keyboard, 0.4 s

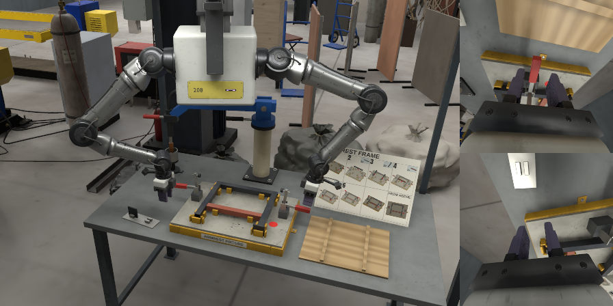R -273 1006 1524, 1 100 0, 33 0 94, 30. L 335 998 1490, -13 99 4, -32 0 -95, 41. Base. Camera 1157, 0 46 89, 100 0 0

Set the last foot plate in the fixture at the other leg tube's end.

R> a88 f2 w30
